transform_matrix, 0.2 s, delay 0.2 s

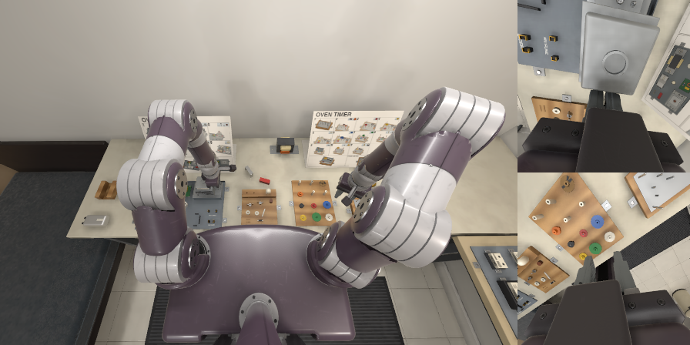R 309 -329 208, 1 0 -100, -47 -88 -1, 32. L 416 188 90, 0 0 -100, 100 0 0, 8. Base. Camera 32 -1 902, 48 0 -87, -1 -100 0
right matrix: 0.882 -0.472 0.006 0.309 -0.472 -0.882 0.003 -0.329 0.004 -0.006 -1.000 0.208; gripper: 0.032
left matrix: 0.003 1.000 0.004 0.416 1.000 -0.003 -0.003 0.188 -0.003 0.004 -1.000 0.090; gripper: 0.008
base: 0.000 0.000 0.000

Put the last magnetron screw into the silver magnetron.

right matrix: 0.882 -0.472 0.006 0.309 -0.472 -0.882 0.002 -0.329 0.004 -0.005 -1.000 0.208
left matrix: 0.003 1.000 0.005 0.416 1.000 -0.003 -0.004 0.189 -0.004 0.005 -1.000 0.080; gripper: 0.000
